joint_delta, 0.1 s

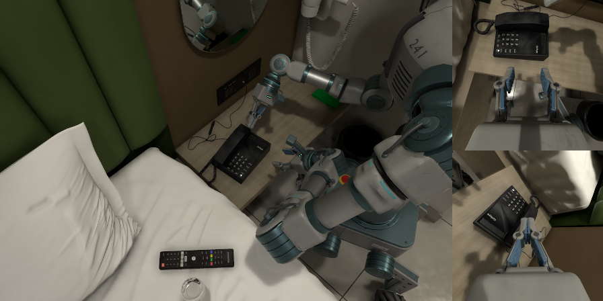R joints 14 -7 3 89 42 -84 48, 476 -43 160, 19 75 -64, 72 34 60, 0. L joints 49 30 -114 115 -22 -75 -73, 333 35 136, 69 -25 -68, -25 -96 10, 50. Torso joints 231. Base. Camera 246 641 1106, 23 -49 -84, -92 -40 -3

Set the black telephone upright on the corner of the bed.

R500500500501500500500500 B505498500
